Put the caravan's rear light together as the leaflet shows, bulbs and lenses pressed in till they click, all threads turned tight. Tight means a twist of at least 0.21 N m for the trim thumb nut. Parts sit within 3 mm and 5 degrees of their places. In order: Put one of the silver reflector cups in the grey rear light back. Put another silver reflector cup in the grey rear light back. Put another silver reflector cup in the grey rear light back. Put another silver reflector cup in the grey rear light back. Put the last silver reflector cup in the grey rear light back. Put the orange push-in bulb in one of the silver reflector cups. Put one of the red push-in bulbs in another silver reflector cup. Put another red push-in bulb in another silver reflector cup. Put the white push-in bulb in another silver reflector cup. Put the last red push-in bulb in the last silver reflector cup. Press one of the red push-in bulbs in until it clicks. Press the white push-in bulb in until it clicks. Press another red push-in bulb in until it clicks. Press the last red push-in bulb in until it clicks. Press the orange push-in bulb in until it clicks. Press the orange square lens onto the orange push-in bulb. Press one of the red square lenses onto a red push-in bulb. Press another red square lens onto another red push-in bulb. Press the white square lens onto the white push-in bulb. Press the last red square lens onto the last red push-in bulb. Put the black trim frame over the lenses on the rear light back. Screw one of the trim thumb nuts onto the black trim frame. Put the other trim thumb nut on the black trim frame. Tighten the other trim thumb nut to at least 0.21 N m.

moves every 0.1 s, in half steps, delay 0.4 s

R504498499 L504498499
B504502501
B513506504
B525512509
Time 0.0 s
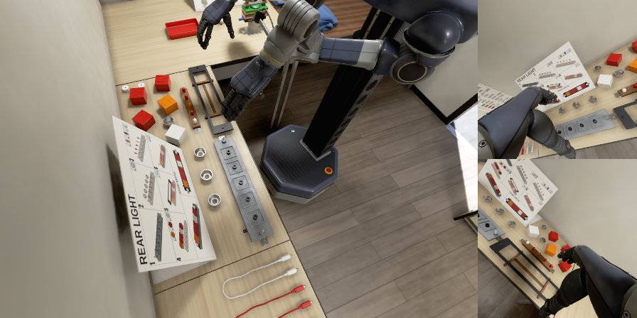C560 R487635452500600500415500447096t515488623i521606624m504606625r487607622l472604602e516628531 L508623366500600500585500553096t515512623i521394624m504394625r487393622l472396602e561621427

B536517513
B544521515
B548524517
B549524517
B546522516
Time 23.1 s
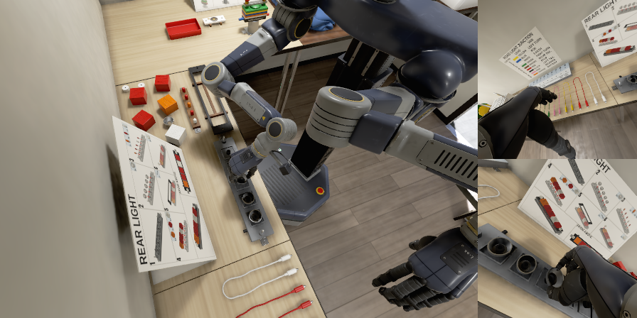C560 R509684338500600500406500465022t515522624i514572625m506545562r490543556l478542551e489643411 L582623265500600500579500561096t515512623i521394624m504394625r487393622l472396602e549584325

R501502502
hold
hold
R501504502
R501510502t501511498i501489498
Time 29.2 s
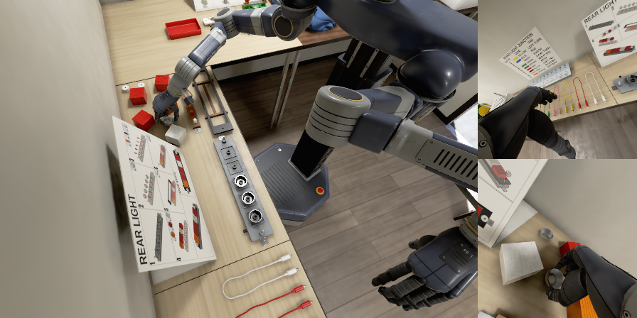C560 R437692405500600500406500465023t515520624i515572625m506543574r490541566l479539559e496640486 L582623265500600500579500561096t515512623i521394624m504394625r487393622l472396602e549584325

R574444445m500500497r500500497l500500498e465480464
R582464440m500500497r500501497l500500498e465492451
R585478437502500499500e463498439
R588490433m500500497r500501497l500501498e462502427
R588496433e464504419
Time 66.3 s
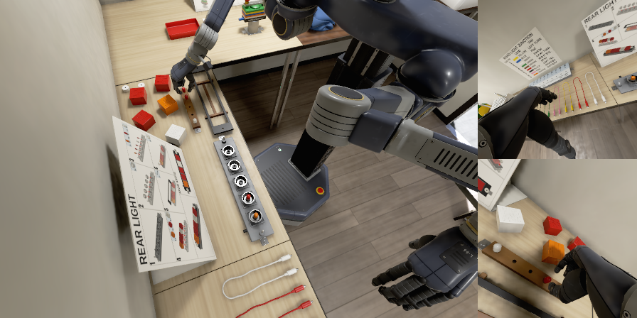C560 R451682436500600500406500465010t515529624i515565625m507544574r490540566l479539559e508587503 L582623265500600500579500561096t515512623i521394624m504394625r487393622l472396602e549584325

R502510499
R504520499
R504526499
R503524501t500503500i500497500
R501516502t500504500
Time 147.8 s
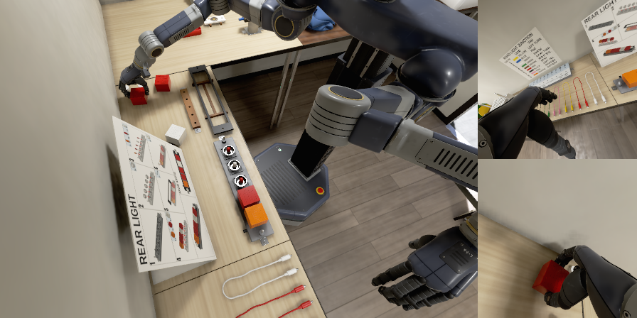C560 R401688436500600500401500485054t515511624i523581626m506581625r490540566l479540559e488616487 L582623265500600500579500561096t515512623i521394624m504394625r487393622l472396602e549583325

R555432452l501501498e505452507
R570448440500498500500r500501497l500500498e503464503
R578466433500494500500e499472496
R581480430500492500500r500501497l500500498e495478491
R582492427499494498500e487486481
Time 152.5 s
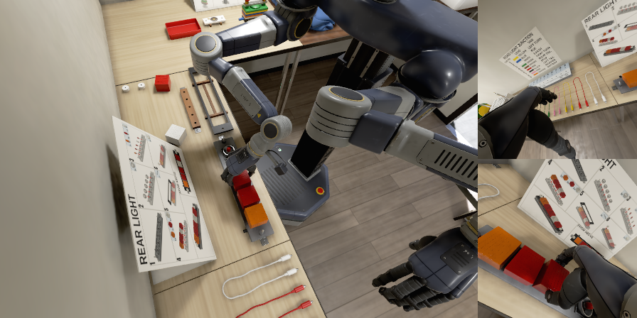C560 R508683338507600503407507465052t515513624i523580625m507580626r490543556l478542551e482614405 L582623265500600500579500561096t515512623i521394624m504394625r487393622l472396602e549583325

R508506505493500515500
hold
hold
hold
R501510502t503535491i498481497m499481495
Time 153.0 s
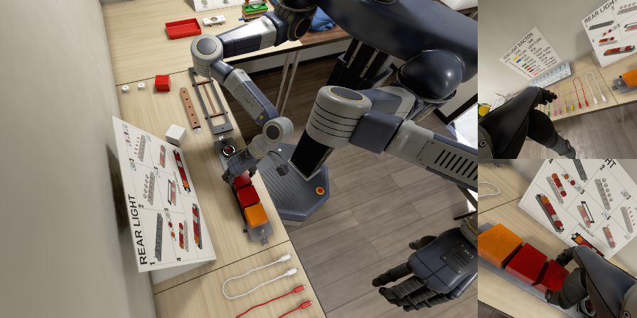C560 R509684338504600502406505465052t515513624i523581625m507580626r490543556l478542551e482616405 L582623265500600500579500561096t515512623i521394624m504394625r487393622l472396602e549583325

R499520503t505550481i498473494m499473491
R499526503t505552480i498472494m499473491
R499532503m499473491
R499532503
R499534503
hold
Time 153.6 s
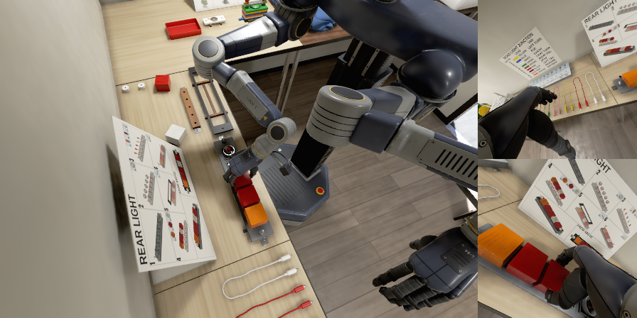C560 R510685338499600499406499465051t515514624i523580625m507580625r490543556l478542551e483617403 L583623265500600500579500561096t515512623i521394624m504394625r487393622l472396602e549583325

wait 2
R500530504
R500522504e504500494
R500512504
R500502504
R501494504
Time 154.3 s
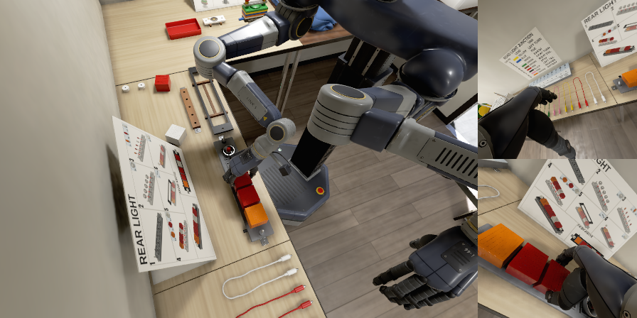C560 R509685338499600499406499465051t515513624i523579625m507579624r490543556l478542551e483617404 L583623265500600500579500561096t515512623i521394624m504394625r487393622l472396602e548584325

R501492504
hold
hold
hold
hold
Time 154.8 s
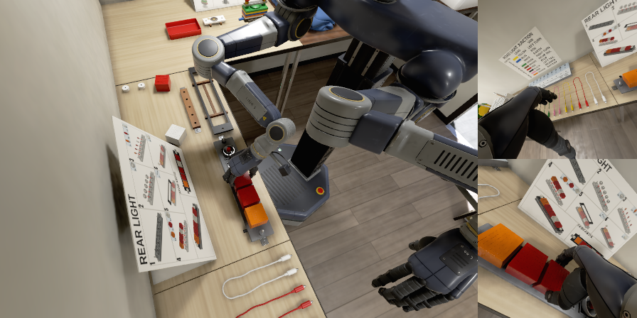C560 R509685338500600500406500465051t515513624i523579625m507579625r490543556l478542551e483616403 L582623264500600500579500561096t515512623i521394624m504394625r487393622l472396602e549584325

hold
Rt502529494i499486498m499486497
R501496502t500501500i500500501m500499500
Rt500499500i500501500m500501500
Rt500498500i500502500m500502500
Rt500498499i500503499m500503499
R501496504t500497500i500504500m500504500
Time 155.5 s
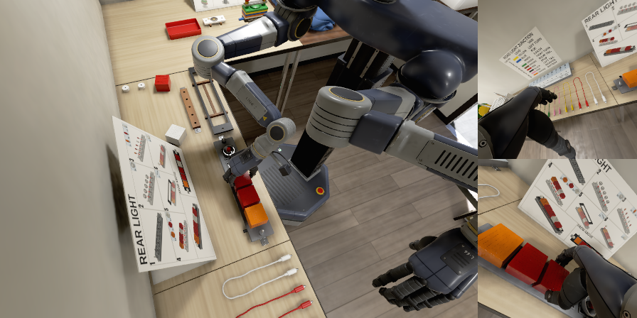C560 R509685338500600500406500465051t516513624i524580626m507580625r490543556l478542551e483616403 L582623265500600500579500561096t515512623i521394624m504394625r487393622l472396602e549583325

R500478504t500491500i500510500m500509500r500500503l500500503
R494458507500502500500t500494500i500506500m500506500r500499504l501498505
R471458526500506500500t500498500i500502500m500502500r500498507l500499503e483474528
R446470545500510500500r500499504l501498503e471478553
R433484555500520500500i500499500r500500503l501498503e470490562
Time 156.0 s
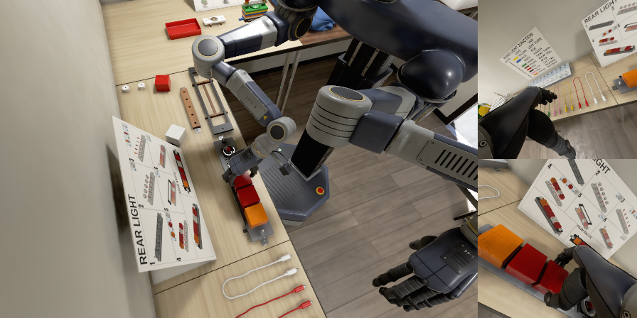C560 R509684338500600500406500465060t515509624i524584625m507584625r490543556l478542551e483615403 L582623265500600500579500561096t515512623i521394624m504394625r487393622l472396602e549583325

R430494558500530500500t500501500r500500502e475494558
R423500563500532500500l500500502e476496567
R416500567500530500500r500500502e478496574
R415498570500530500500r500499501e482492577
R415498570500530500500r500499501l500500501e487498575
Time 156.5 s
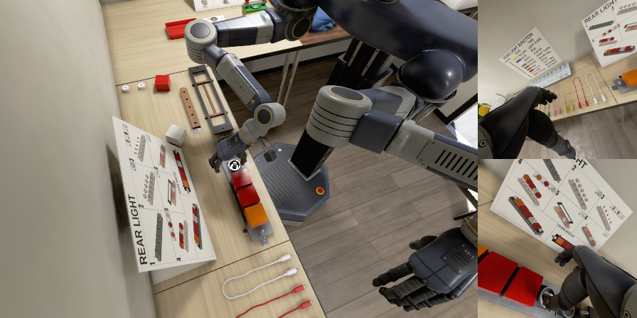C560 R497675348500600500403500477070t515504624i524589626m507589625r490541563l479539557e478611413 L582623265500600500579500561096t515512623i521394624m504394625r487393622l472396602e549583325

R413498570501530502500e492500571
R415500570501530502500e495494568
R418502566500530500500e499492560
R421502563500530500500
R431504555500528500500
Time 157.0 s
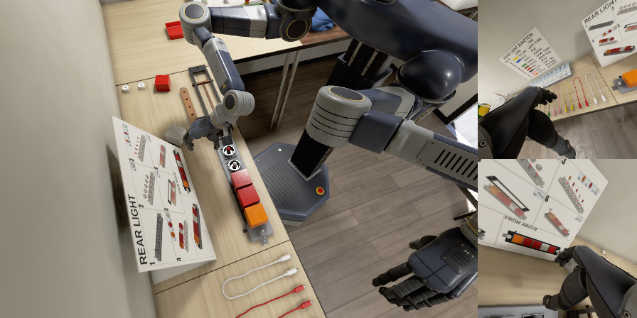C560 R474675366500600500400500506069t515504624i524589626m507589625r490540566l479539559e472609434 L582623265500600500579500561096t515512623i521394624m504394625r487393622l472396602e549584325

R443510547500524500500
R457520535e502504518
R471526526501504502500e502506512
R486518514
hold
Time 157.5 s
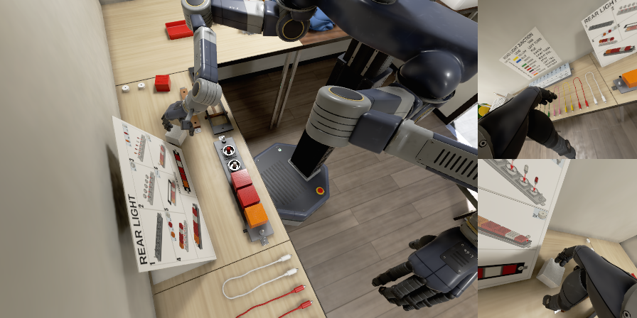C560 R453677383500600500406501533069t515504624i524589626m507589625r490540566l478539560e472609450 L582623265500600500579500561096t515512623i521394624m504394625r487393622l472396602e549584325

hold
hold
hold
hold
R504500499
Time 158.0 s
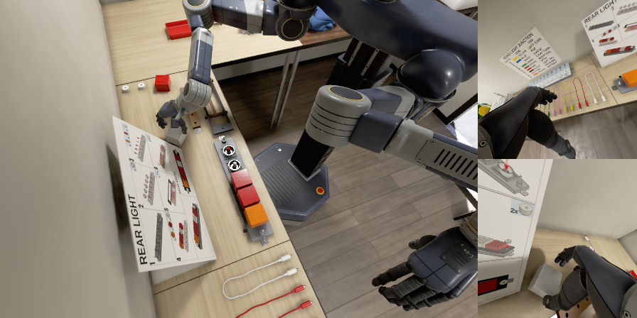C560 R447681387500600500407500536069t515504624i524589626m507589625r490540566l478539560e473611454 L582623265500600500579500561096t515512623i521394624m504394625r487393622l472396602e549583325

hold
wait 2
R503510501
R503522501
R502528499
R500526500t500505500i500497500m500496500
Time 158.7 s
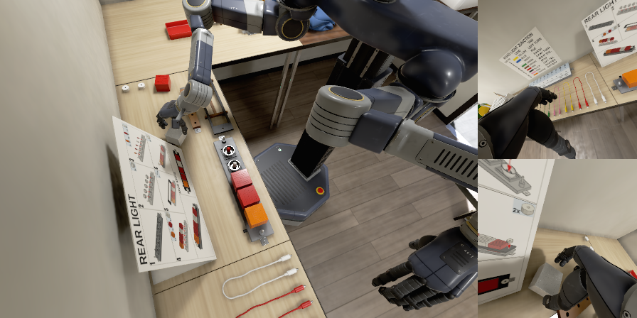C560 R447681387500600500407500536069t515504624i524589626m507589625r490540566l478539560e473611453 L582623265500600500579500561096t515512623i521394624m504394625r487393622l472396602e549583325

R501518502t500506500i500496500m500495500
R503508501t500506500i500496500m500495500
Rt499505500i500496500m500495500
Rt499505500i500496500m500495500
Ri500496500m500498500
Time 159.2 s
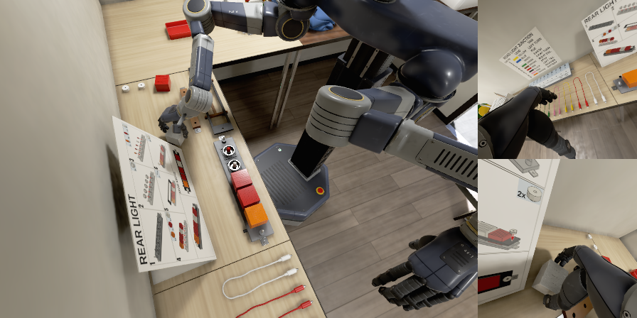C560 R447687387500600500407500536065t516507624i524587626m507586626r490540566l478539560e473614453 L582623265500600500579500561096t515512623i521394624m504394625r487393622l472396602e549583325

Rt500499500i500495500m499500500
Rt500504500i500499500m500497499
R501494502t501516498i499494499m500491498r500500498l500501498
R501478502t502528495i499489498m500487497r500500497l501500497
R504456500t502530494i499487498m499486497l501501497e498474501
R511432496t502530494i499485498m499484496r500500497l501501497e497460499
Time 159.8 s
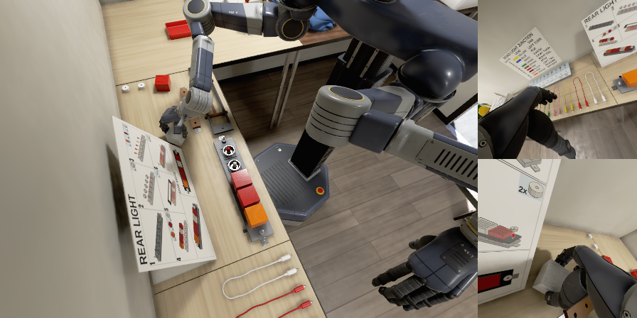C560 R447688387500600500407500536056t515511624i524581626m507582626r490540566l478539560e473615453 L582623265500600500579500561096t515512623i521394624m504394625r487393622l472396602e549583325

R521418488500498500500r500500497e497460492
R537430480500492500500r500500497l500500498e499466485
R552448472500484500500r500500497l500500498e499476479
R562468465500476500500e498486477
R567484462500468500500r500501497l500501498e498494477
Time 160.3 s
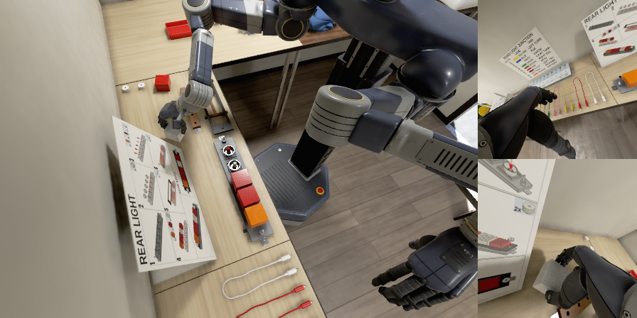C560 R448679386500600500407500536052t515513624i523581625m506581625r490540562l479540556e473610453 L582623265500600500579500561096t515512623i521394624m504394625r487393622l472396602e549583325

R578494456500466500500e498498465
R586496451499466498500e499498451
R590500450499468498500r499501499l500501499e500500447
R590500450500468500500e501504440
R588498450500466500500e503504439
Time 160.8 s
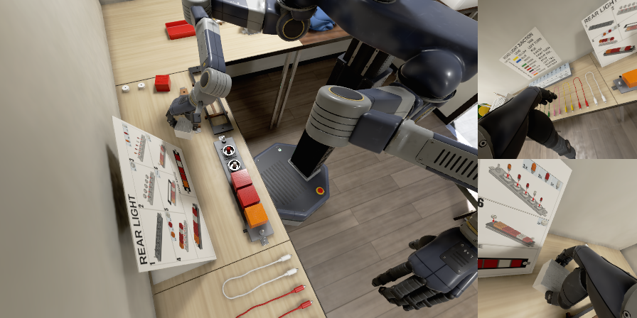C560 R462667378499600500402499519052t515513624i523580625m506580625r490540558l479540553e472604449 L582623265500600500579500561096t515512623i521394624m504394625r487393622l472396602e549583325

R583500452500466500500r500502499e509504437
R569506462500466500500e508506452
R554510472499468498500e505506473
R548522474499480498500e507514466
R549538476500492500500e511526449
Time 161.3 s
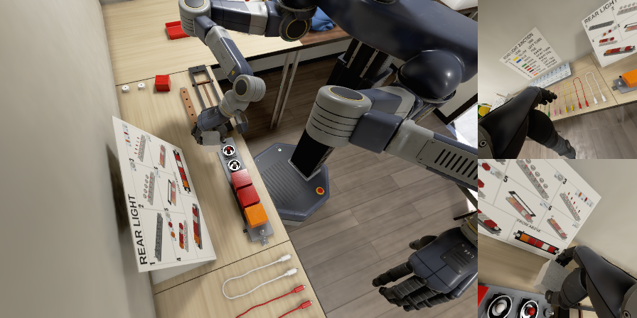C560 R486666364500600500401500487052t515513624i523580625m506580625r490542556l478542551e472603434 L582623265500600500579500561096t515512623i521394624m504394625r487393622l472396602e549583325

R535544481e512528457
R518542491
R506526500
R501508502
hold
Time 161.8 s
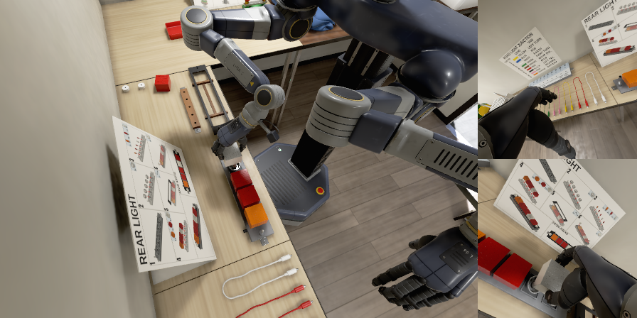C560 R501672355500600500406500465052t515513624i523580625m506580625r490543556l478542551e475607421 L582623265500600500579500561096t515512623i521394624m504394625r487393622l472396602e549584325

hold
hold
hold
hold
R499498503
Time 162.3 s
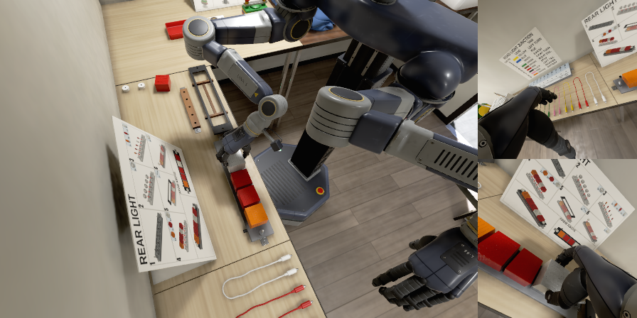C560 R504678354500600500406500465052t515513624i523580625m506580625r490543556l478542551e476611418 L582623265500600500579500561096t515512623i521394624m504394625r487393622l472396602e549584325

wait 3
R498508501502500495500
R497518499503502490500
R497520499503502490500
R498518501504500492500
R499514503
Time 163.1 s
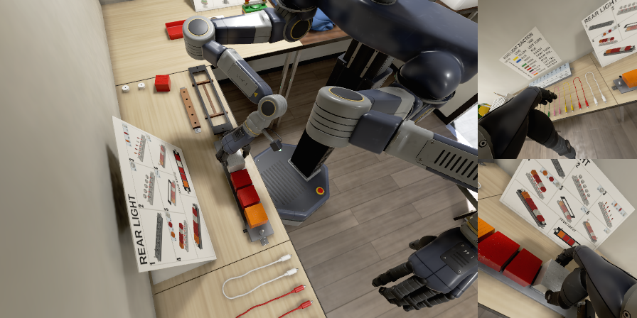C560 R503678354500600500406500465052t515513624i523580625m506580625r490543556l478542551e476611418 L582623265500600500579500561096t515512623i521394624m504394625r487393622l472396602e549584325

R501512502
R505506502
R508502504498500501500
R508504504496500508500e504496488
R508506505495500515500
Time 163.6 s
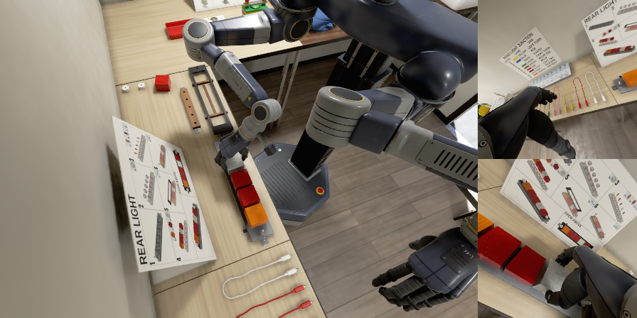C560 R503683353507600503406508466052t515513624i523580625m506580625r490543556l478542551e475614420 L582623265500600500579500561096t515512623i521394624m504394625r487393622l472396602e549584325

R508502504495500510500
hold
hold
R501510502500500500500t503536491i499483498m500482496
R501520502t505550481i498475494m499474492
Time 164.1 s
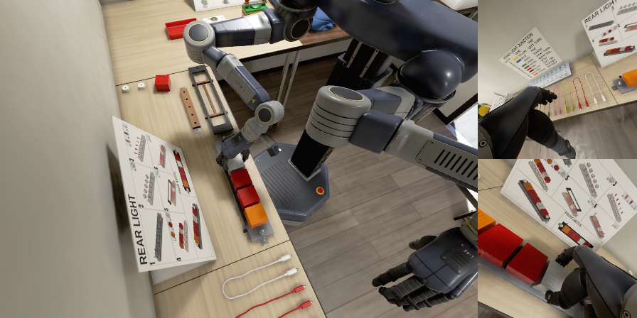C560 R504685354501600501406501466052t515513624i523580625m506580625r490543556l478542551e476614417 L582623265500600500579500561096t515512623i521394624m504394625r487393622l472396602e549583325

R501526502t506552479i498474494m499473491
R499532503t506553479i498472494m499472491
R499532503
R499532503
hold
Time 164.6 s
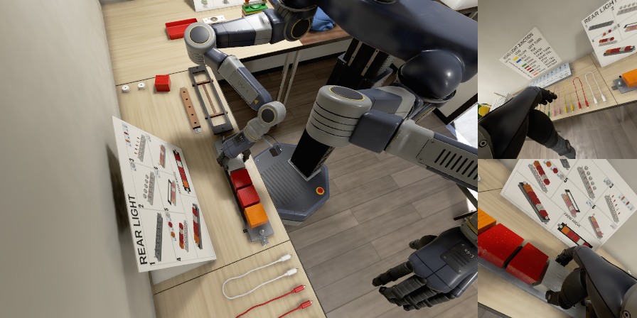C560 R504685353499600499406499466051t514514624i523580625m506580625r490543556l478542551e477615417 L583623265500600500579500561096t515512623i521394624m504394625r487393622l472396602e549583325

hold
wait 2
R500522504
R500512504
R501502504e502494495
R501494504
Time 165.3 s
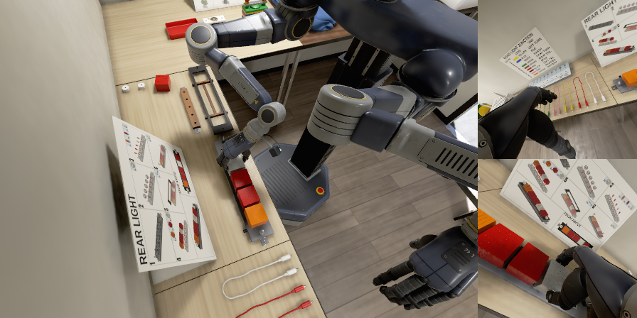C560 R504686353499600499406499466051t513514624i523579625m506580624r490543556l478542551e477616417 L583623265500600500579500561096t515512623i521394624m504394625r487393622l472396602e548584325

R501492502
hold
hold
hold
hold
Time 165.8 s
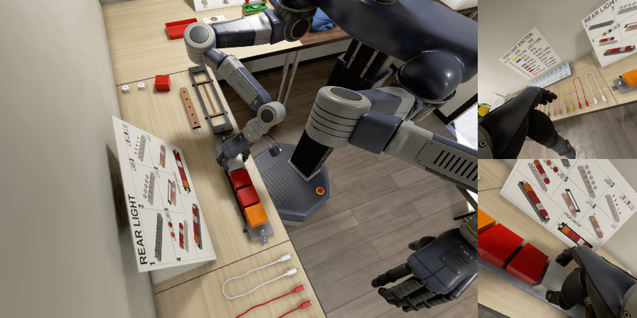C560 R504685353500600500406500466051t514513624i523579625m506580625r490543556l478542551e477614417 L582623264500600500579500561096t515512623i521394624m504394625r487393622l472396602e549584325

Rt504543487i498479495m500478493
R501496502t501515498i499493499m500492498
Rt500499500i500501500m500501500
Rt500498500i500502500m499502500
Rt500498500i500503500m500503500
R501496504t500498500i500503500m500503500
R501478504t501491499i500508500m500508500r500499502l500499501
R496460508t501492500i500508500m500508500r500498506l500500503
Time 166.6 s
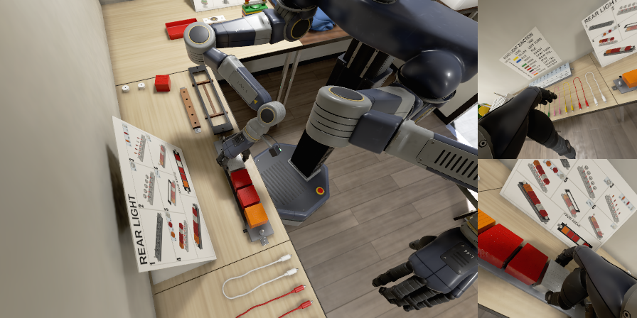C560 R504685353500600500406500466055t514511624i523581626m506581625r490543556l478542551e477614417 L582623265500600500579500561096t515512623i521394624m504394625r487393622l472396602e549583325

R476462534t501496500i500503500m500503500r500499504l500499504e487470541
R454472562t500501500r500497504e478470580
R440482580500504500500t500502500r500498504l501498505e479478604
R436490587500510500500l501498503e485476614
R436496587500510500500t500501500l501499503e496478617
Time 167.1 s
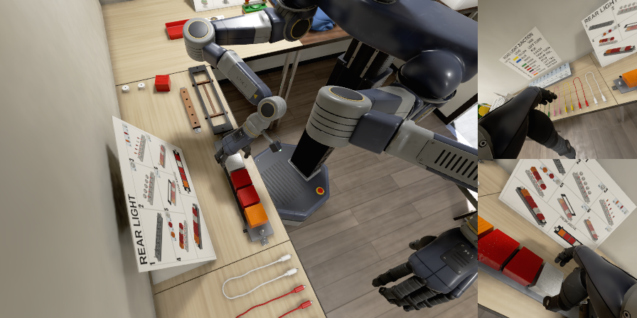C560 R503679355500600500406500466072t515502624i523590626m506590625r490542560l478541553e476612418 L582623265500600500579500561096t515512623i521394624m504394625r487393622l472396602e549583325

R436498586500508500500r500500502e509478616
R436500586500508500500e518476619
R436498586500508500500r500501501l500500501e530478615
R436500586500506500500e539478607
R436498586500506500500e547474600
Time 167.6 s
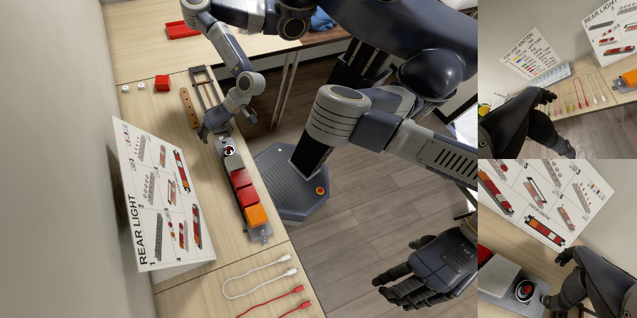C560 R487676374500600500404500471069t515504624i523589626m506589626r490540564l479539558e472605446 L582623265500600500579500561096t515512623i521394624m504394625r487393622l472396602e549583325

R434498586501506502500e553476591
R435500584500508500500e554480578
R435498584500508500500e555478569
R436498586500506500500e556480558
R436498586501506502500e550480548
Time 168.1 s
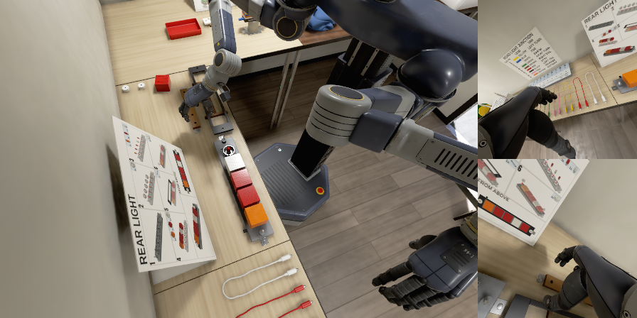C560 R469676398500600500403500477069t515505624i523589626m506589626r490540566l479539560e481598477 L582623265500600500579500561096t515512623i521394624m504394625r487393622l472396602e549583325

R437498585501508502500e544482537
R437500583500508500500e536484527
R437500583500508500500e529488521
R437500583500510500500e519490512
R439504582500510500500e514496510
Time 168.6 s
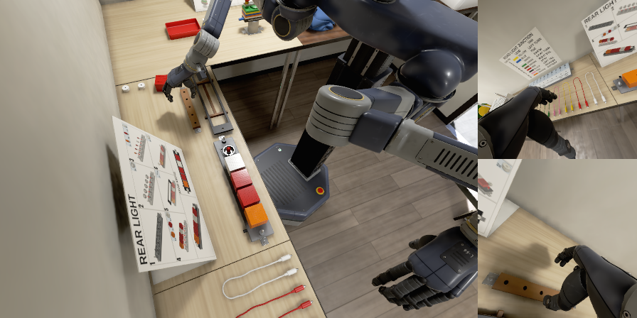C560 R451676421500600500401500483069t515505624i523589626m506589626r490540566l479539560e497592496 L582623265500600500579500561096t515512623i521394624m504394625r487393622l472396602e549584325

R443508576501506502500e509502507
R450510567e504506505
R463518550e496514501
R476522532
R489514517
